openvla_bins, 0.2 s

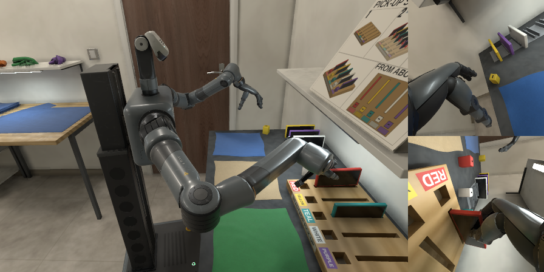R 451 133 790, 76 56 32, 2 -51 86, 6, tips 17 34 124, 24 56 126, 6 57 124, -14 43 56. L 255 -162 1247, 5 89 45, -99 11 -11, 96, tips 17 13 122, 29 -106 123, 6 -107 125, -18 -107 121. Base. Camera 1379, -5 -89 -45

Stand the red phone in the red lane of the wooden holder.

128 130 129 128 129 128 0 128 128 128 128 128 128 128 128 128 128 128 128 128 128 128 128 128 128 255 128 128 128 128 128 128 128 128 128 128 128 128 128 128 128
